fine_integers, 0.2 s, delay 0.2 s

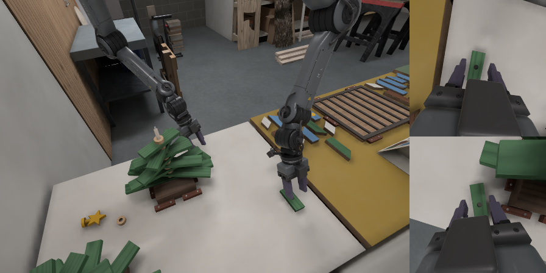R 81 91 61, 22 48 -85, 90 -43 0, 52. L 202 509 66, 37 33 -87, 67 -74 0, 52. Base. Camera 610 333 696, -66 -26 -70, -31 95 -6
8148,9122,6087,-23407,-14786,-6618,5154,20156,50904,6632,-26777,-10279,-7168,5213,0,0,0

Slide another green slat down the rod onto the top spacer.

8137,9037,3824,-22311,-13943,-8450,5154,20149,50899,6634,-26779,-10278,-7167,5213,-19,7,-1
